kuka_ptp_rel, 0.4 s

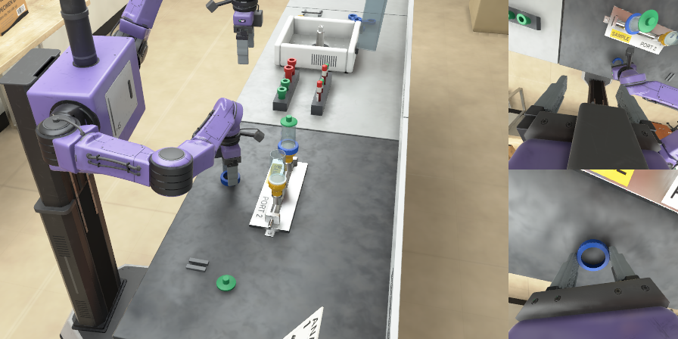R joints 88 20 81 103 -64 -98 -89, 415 9 21, 0 0 -100, 39 -92 0, 57. L joints 159 26 45 93 2 -109 76, 450 150 350, 0 0 -100, 0 -100 0, 94. Torso joints 779. Base. Camera 672 -1215 1016, -12 78 -62, 99 14 -2

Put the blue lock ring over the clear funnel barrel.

R: PTP_REL {A1 3.99, A2 1.51, A3 2.80, A4 0.43, A5 6.51, A6 -4.29, A7 -2.99}
R: GRIP(52.3)
L: PTP_REL {A1 -0.06, A2 0.09, A3 0.00, A4 0.30, A5 -0.29, A6 0.35, A7 -0.04}
SET_torso({t1 1.9})
